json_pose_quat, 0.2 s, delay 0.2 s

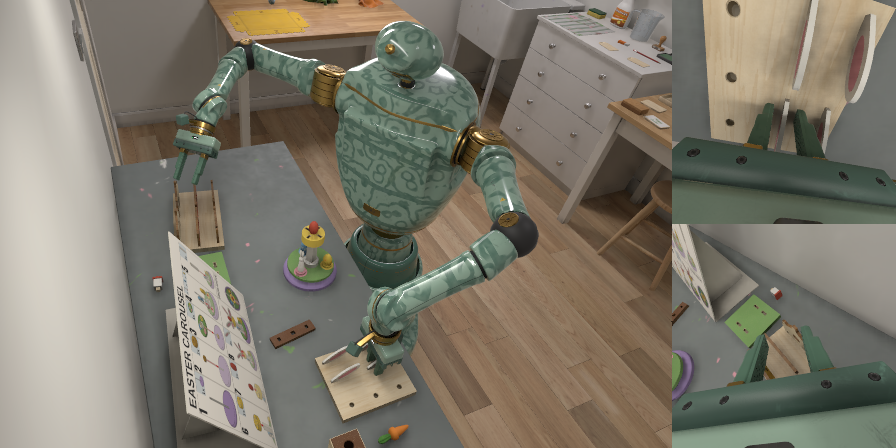R 505 -390 188, 72 26 -65, 33 -94 -1, 43. L 559 279 30, 0 0 -100, -50 -87 0, 27. Base. Camera 1162 489 1023, -63 -38 -68, -59 80 10
{"right": {"position": [0.505, -0.390, 0.188], "rotation": [0.075, -0.894, -0.151, -0.414], "gripper": 0.043}, "left": {"position": [0.559, 0.279, 0.030], "rotation": [0.000, -0.966, 0.257, 0.001], "gripper": 0.027}, "base": [0.000, 0.000, 0.000]}

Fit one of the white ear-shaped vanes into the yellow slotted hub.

{"right": {"position": [0.506, -0.390, 0.188]}, "left": {"rotation": [0.002, -0.966, 0.257, -0.003], "gripper": 0.000}}
